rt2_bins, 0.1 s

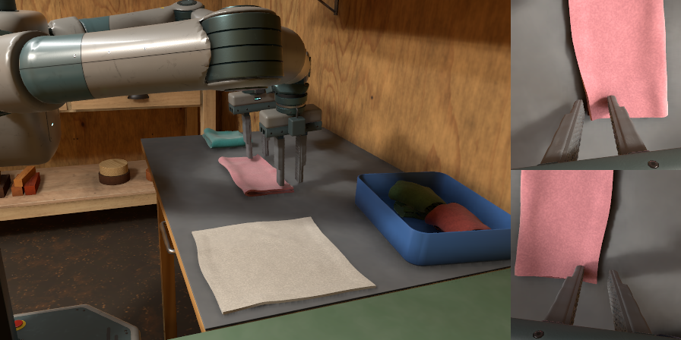R 634 -166 832, 8 9 -99, 100 2 9, 35. L 615 30 832, 9 0 -100, -100 -4 -9, 34. Base. Camera 275 -1039 1203, 28 89 -35, 96 -29 3

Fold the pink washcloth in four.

0 131 129 128 128 123 127 186 133 126 128 129 123 128 187 128 128 128
